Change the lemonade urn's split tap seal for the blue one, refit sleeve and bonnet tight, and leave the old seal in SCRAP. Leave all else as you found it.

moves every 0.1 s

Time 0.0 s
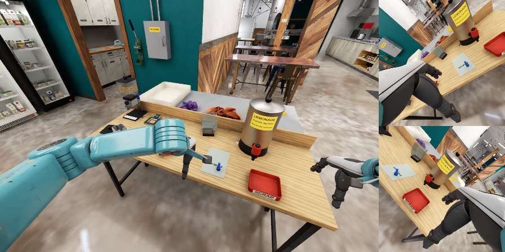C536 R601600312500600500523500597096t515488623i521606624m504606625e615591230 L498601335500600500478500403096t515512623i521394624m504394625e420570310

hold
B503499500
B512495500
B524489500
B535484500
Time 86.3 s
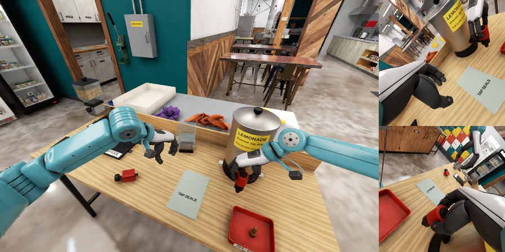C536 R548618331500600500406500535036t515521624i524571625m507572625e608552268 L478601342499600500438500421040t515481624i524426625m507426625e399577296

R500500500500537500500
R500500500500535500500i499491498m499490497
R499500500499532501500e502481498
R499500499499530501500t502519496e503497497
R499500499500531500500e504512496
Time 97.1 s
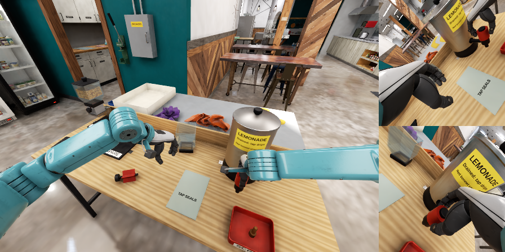C536 R548619331500600500525500597045t514516624i524577625m506577625e599541276 L478602342499600500438500421040t515481624i524426625m507426625e399577296

R500501499500445500500
R500500500500449501500
R500500501500455501500e506480492
R500500501500461501500
R500499501500470501500e487473506
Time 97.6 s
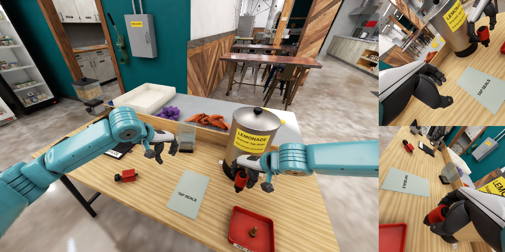C536 R548619331500600499445501584045t514516624i524577625m506577625e605531270 L478601342499600500438500421040t515481624i524426625m507426625e399577296

R500498502501478501500e492488504
R500499503501482500500
R500500501500482500500
R500500500500481500500e518538491
R500500500500476500500e514544492
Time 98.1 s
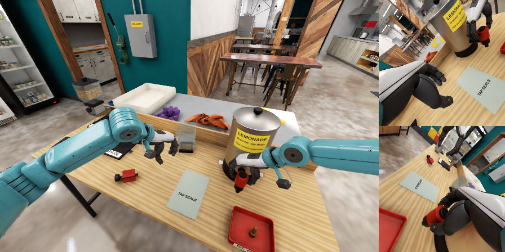C536 R548619332500600500420500560045t514516624i524577625m506577625e608537269 L478602342499600500438500421040t515481624i524426625m507426625e399577296

R500500500500468500500e504549498
R500501500500461500500e493547504
R500500500501469501500
R500499499501484501500
R500499499
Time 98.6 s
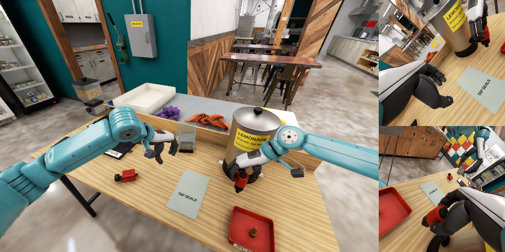C536 R548618331499600500402499519045t514516624i524577625m506577625e606554270 L478601342499600500438500421040t515481624i524426625m507426625e400577296

hold
hold
R500500501500501499500t501504500i500496500m500496500
R500500501500502499500t501505500i500495500m500495500
Rt501505500i500495500m500495500
R500501500500501500500t500499500i500495500m500495500
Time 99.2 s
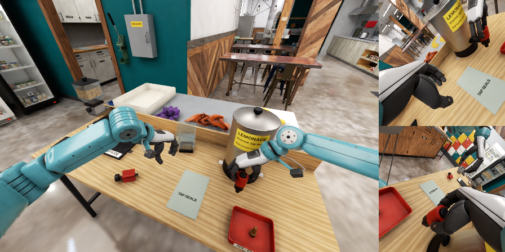C536 R548618331500600500402500520039t515519624i524573625m506573625e606554270 L478601342499600500438500421040t515481624i524426625m507426625e400577296

R500500500500501500500t500501500i500499500m500499500
R500500500500504500500t501509499i499496499m500497499
R501501500500516500500t502517497i499494499m500494498e508490494
R501501500500530500500t502521495i499491498m500491497
R500500500500537500500
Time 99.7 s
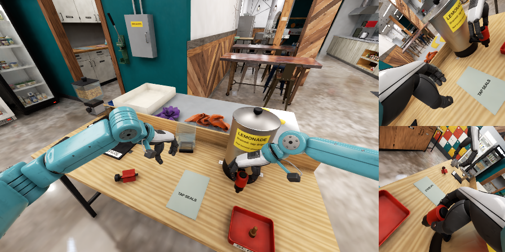C536 R548619332500600500409500542035t515521624i524572626m506571625e609550268 L478601342499600500438500421040t515481624i524426625m507426625e399577296

R499500500500535500500t502520495i499488497m499490497
R499500499499531501500
R499500499499530501500e503495497
R499500499499531500500e504513496
R499500499500537500500
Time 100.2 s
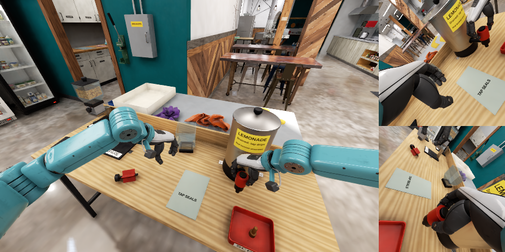C536 R548619331500600499446501584034t513522624i525571625m506571625e611545266 L478602342499600500438500421040t515481624i524426625m507426625e399577296

R500500500500542500500
R500500500500548500500
R500500501500554500500e477513520
R500500501500558500500
R500500501500559499500
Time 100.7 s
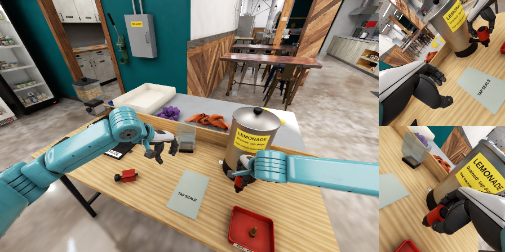C536 R548619332499600500530500595034t514521624i525571625m506571625e603553272 L478601342499600500438500421040t515481624i524426625m507426625e399577296

R500500500499559499500t505520495i498490498e456514526
R500500500499559500500
R500500500499559500500e454504521
R500500500499559499500e453495520
R500500500499559499500e455489517
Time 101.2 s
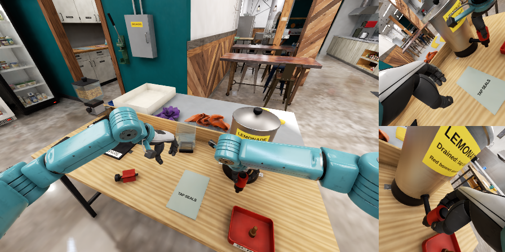C536 R548619332499600501597501522035t514521624i524571625m505571625e581557284 L478601342499600500438500421040t515481624i524426625m507426625e400577296

R500500500499559500500e457490513
R500500500499547500500
R499500500499524500500e482499504
hold
hold
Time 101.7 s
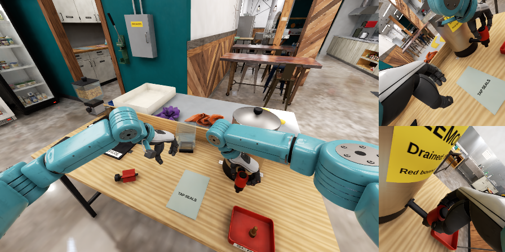C536 R548619331500600501592500461035t514521624i524571625m505571625e568554288 L478601342499600500438500421040t515481624i524426625m507426625e400577296

R500500500499501500500
hold
hold
R500500500499500501500t503515497i499492498m501493498
R500500500499498501500t501505499i500497499m500498499
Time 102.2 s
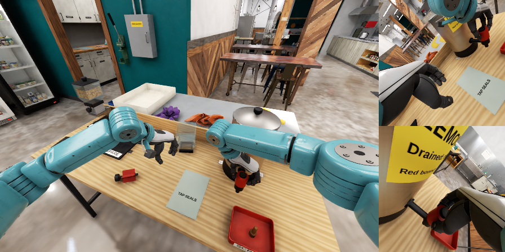C536 R548619331500600501592500461035t514521624i524571625m505571625e568554288 L478601342499600500438500421040t515481624i524426625m507426625e400577296

R500500500499495501500t500499500i500501500m500501500
R500500501499489501500t500499500i500501500
R500500501499472500500t500498500i500502500m500502500
R500500500500454500500t500498500i500503500m500502500
R500500499500445501500t500497500i500504500m500503500e536481492
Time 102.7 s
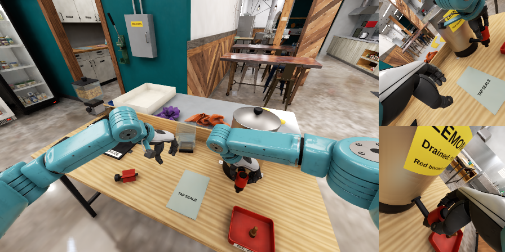C536 R548619332500600501599500489040t514519624i524573625m505574625e575551287 L478601342499600500438500421040t515481624i524426625m507426625e400577296

R500500498499443501500
R499500498499443500500t500498500i500501500e536481487
R499500499500444500500t500499500
R499500499500444500500t501500500m501501500
R500500499500444500500e540488476
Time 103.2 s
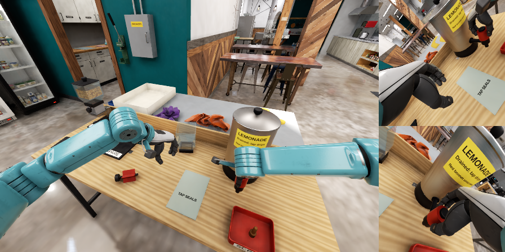C536 R548619332500600500561500579045t514516624i524577625m505576625e595543279 L478602342499600500438500421040t515481624i524426625m507426625e400577296

R500500499500444501500
R500499500500444501500e531487476
R500500500500449501500
R500501500499455501500e505480493
R500500501499461501500
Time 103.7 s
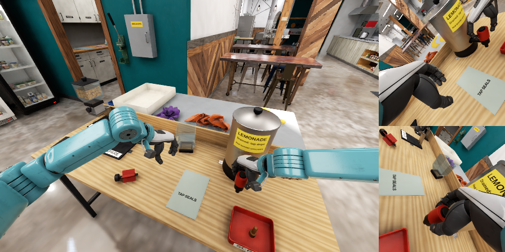C536 R547619331500600499462501593045t515516624i524576625m506577625e607535269 L478601342499600500438500421040t515481624i524426625m507426625e399577296

R500498502500471501500
R500498503501479501500e493488503
R500500502501482500500
R500500501501481500500
R500500500500481500500e516535492
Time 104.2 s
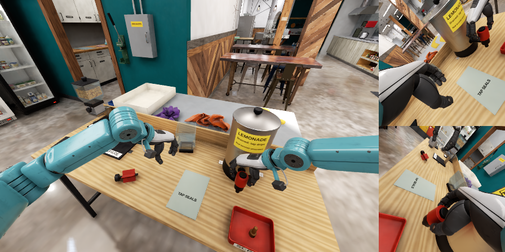C536 R548619332500600500427500569045t515516624i524576625m506577625e606533270 L478601342499600500438500421040t515481624i524426625m507426625e400577296

R500500500500478500500e512541494
R500501500500469500500e505547496
R501501500501461500500e494548503
R500500499501467501500
R499499499501483501500
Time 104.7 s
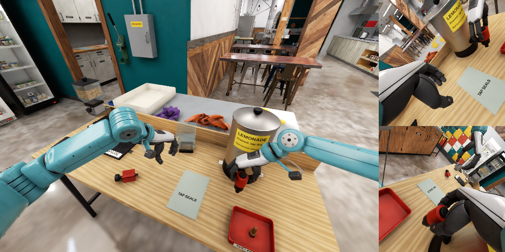C536 R548619331499600500403499523045t515516624i524576625m506577625e607554269 L478602342499600500438500421040t515481624i524426625m507426625e399577296

hold
hold
hold
R500500500500501499500t500503500i500497500m500496500
Rt500505500i500495500m500495500
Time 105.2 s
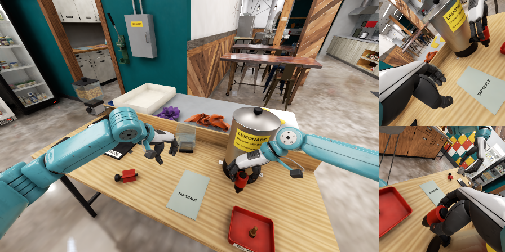C536 R548619331499600500402499519044t515517624i524576625m506576625e606555270 L478602342499600500438500421040t515481624i524426625m507426625e400577296

R500501500500501500500t500505500m500495500
R500501500500501500500t500504500i500495500m500495500
Rt500499500i500495500m500499500
R500500500500504500500t500506499i499497500m500497499
R501501500500517500500t501514498i499495499m500494498
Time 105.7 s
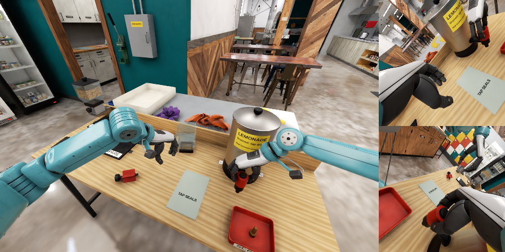C536 R548619331499600500403499525037t515519624i524571626m506572625e607554269 L478602342499600500438500421040t515481624i524426625m507426625e400577296

R501501500500530499500t502522495i498493498m500491497e512481492
R501500500500536500500t502517496i499493498m500493497
R500500500500535501500t502517496i499491498m500492497
R500500500499532501500t502518496m500491497
R499500499499530501500e502496498
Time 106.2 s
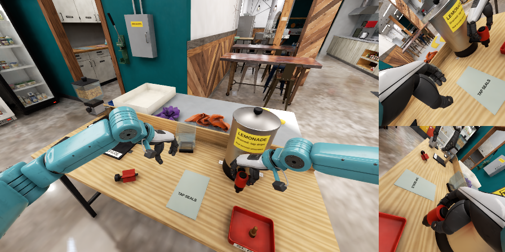C536 R548619331500600500430500571035t515522624i525571625m506572625e611543266 L478601342499600500438500421040t515481624i524426625m507426625e400577296

R499500499499531500500e504514496
R500500500499537500500
R500500500500542500500
R500500500500548500500
R500500501500554500500e476515520
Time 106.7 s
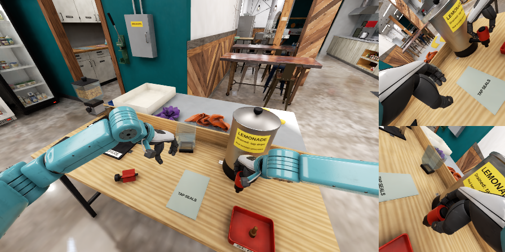C536 R548619331499600499500501600035t514522624i525571625m506572625e609551267 L478601342499600500438500421040t515481624i524426625m507426625e399577296

R500500501500558500500
R500500501500559499500e460513528
R500500500499559499500
R500500500499559499500e454514523
R500500500499559500500t504518496e454505521
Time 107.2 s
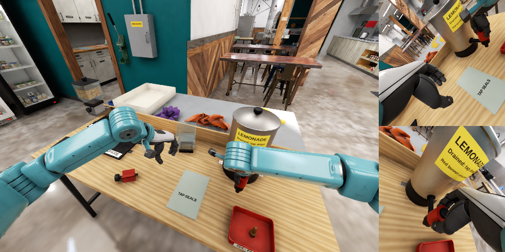C536 R548619331499600500586501551035t514521624i525571625m506572625e590558280 L478601342499600500438500421040t515481624i524426625m507426625e400577296

R500500500499559499500e454493519
R500500500499559499500e455489516
R500500500499559500500e458491512
R500500500499546500500e468496507
R500500500499524500500
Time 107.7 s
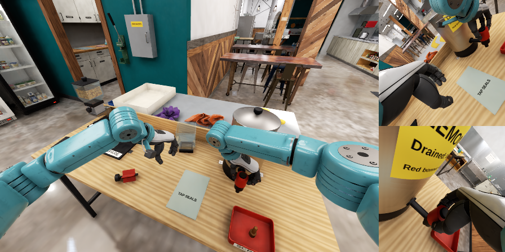C536 R548620332500600501593500463035t514521624i524571625m506572625e570555287 L478601342499600500438500421040t515481624i524426625m507426625e400577296

hold
hold
Rt504514497i498493498m500493498
R500500500499499501500t501505499i499498499m500498499
R500500500499495501500t500499500i500501500m500501500
R500500500499489500500t500499500i501501500m500501500
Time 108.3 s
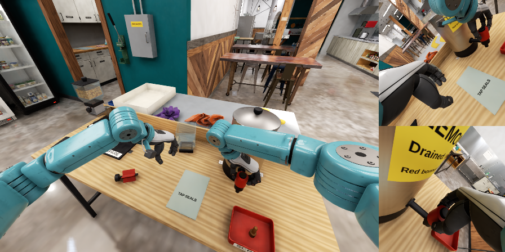C536 R548620332500600501593501464037t514520624i524572625m506573625e569555288 L478601342499600500438500421040t515481624i524426625m507426625e400577296

R500500500499472500500t500498500i501502500m500502500
R499500499499454501500t500498500i500503500m500502500e529484495
R500500498499445500500t500497500i500504500m500503500
R500500498500444500500t500497500m500502500
R499500499500444500500t500499500e539482486
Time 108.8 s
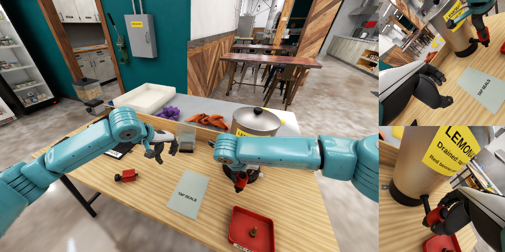C536 R548620332500600500592500539044t514517624i525576625m506576625e583548285 L478601342499600500438500421040t515481624i524426625m507426625e400577296

R499500500500443501500t501500500
R499500499499443500500i499501500e541484479
R500500499500444500500
R500500499500444501500e536488475
R500500500500445501500
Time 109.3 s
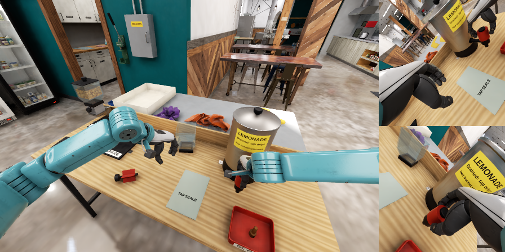C536 R548620331500600500525500597045t515517624i524577625m506576625e602540274 L478601342499600500438500421040t515481624i524426625m507426625e399577296

R500500500500449501500
R500500500499455501500e506479492
R500500500499461501500
R500499501500471501500
R500499502501479501500e492488504
